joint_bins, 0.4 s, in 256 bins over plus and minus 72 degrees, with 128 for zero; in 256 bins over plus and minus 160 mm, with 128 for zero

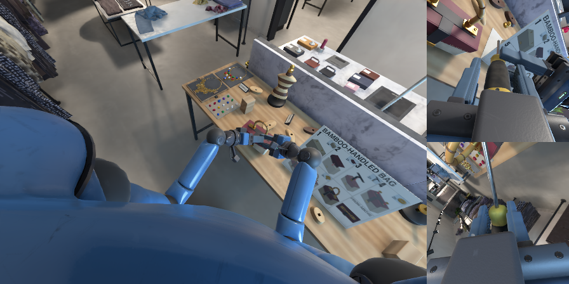R joints 3 -1 117 45 -80 73, 522 -82 1090, 49 67 -56, -71 -6 -70, 27. L joints -19 -1 115 36 -63 13, 510 -52 1101, 51 -72 -47, -31 -66 68, 49. Torso joints 810. Base. Head 18 60. Camera 93 21 1719, 47 15 -87, 31 -95 0

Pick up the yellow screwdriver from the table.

128 128 128 128 128 128 0 128 128 128 128 128 128 15 128 128 128 128 128 128
